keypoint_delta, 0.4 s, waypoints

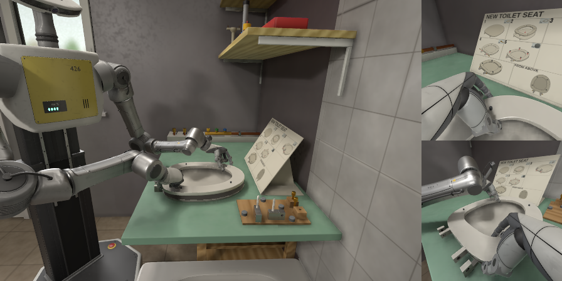R -170 457 816, -27 82 51, 88 0 48, 36, tips 13 15 134, 16 87 135, 7 48 68, -11 46 60. L 96 458 1021, 43 81 -39, -67 0 -75, 32, tips 13 -17 134, 17 -83 135, 7 -49 68, -11 -47 60. Base. Camera 1281, 1 30 95, 100 -2 0

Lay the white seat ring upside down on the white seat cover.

R499502499514500507488500493t502533492i503465491m500500500r500499501 L500501500510500511490500488t501475495i502523495m500500500r500500500 B500500500
